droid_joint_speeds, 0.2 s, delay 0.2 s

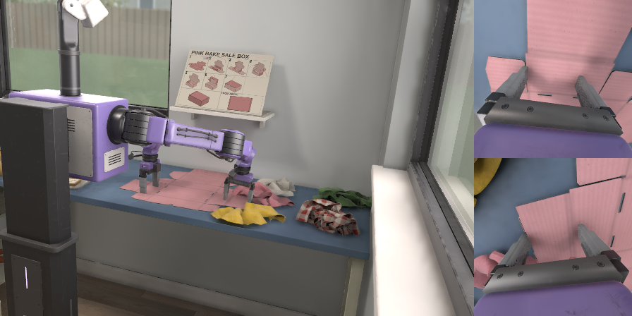R joints 74 63 88 76 -64 -85 33, 532 -430 17, 0 8 -100, -6 99 8, 94. L joints 78 9 80 77 -72 -90 7, 485 -34 15, 0 0 -100, 100 0 0, 94. Torso joints 757. Base. Camera -1035 -935 629, 92 30 -25, 33 -94 7

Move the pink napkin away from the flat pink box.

[-0.08, 0.08, 0.18, -0.16, 0.44, -0.07, -0.34, 0.04, 0.00, 0.00, 0.00, -0.01, 0.00, 0.00, 0.00, 0.00, 0.000, 0.000, 0.000, 0.00]
